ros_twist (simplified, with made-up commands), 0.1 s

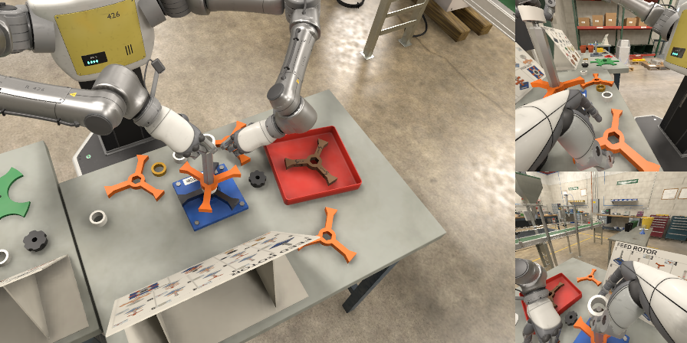R 642 101 251, -14 52 -84, 96 27 0, 22, tips 14 23 134, 17 73 135, 7 49 68, -12 47 60. L 521 234 46, -54 -10 -84, -17 99 -1, 38, tips 13 -14 134, 16 -88 136, 7 -47 80, -11 -43 71. Base. Camera 1185 -100 997, -47 30 -83, 46 89 6

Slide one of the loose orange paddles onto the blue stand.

right_twist: {linear: {x: 0.004, y: 0.000, z: -0.086}, angular: {x: 0.00, y: 0.00, z: 0.00}}
right_gripper: {position: 0.007}
right_thumb: {thumb_x: 0.000, thumb_y: 0.000, thumb_z: 0.000}
right_index: {index_x: 0.000, index_y: 0.000, index_z: 0.000}
right_middle: {middle_x: 0.000, middle_y: 0.000, middle_z: 0.000}
right_ring: {ring_x: 0.000, ring_y: 0.000, ring_z: 0.000}
left_twist: {linear: {x: -0.042, y: -0.010, z: -0.068}, angular: {x: 0.00, y: 0.00, z: 0.00}}
left_gripper: {position: 0.038}
left_thumb: {thumb_x: 0.000, thumb_y: 0.000, thumb_z: 0.000}
left_index: {index_x: 0.000, index_y: 0.000, index_z: 0.000}
left_middle: {middle_x: 0.000, middle_y: 0.000, middle_z: 0.000}
left_ring: {ring_x: 0.000, ring_y: 0.000, ring_z: 0.000}
cmd_vel: {linear: {x: 0.000, y: 0.000}, angular: {z: 0.00}}
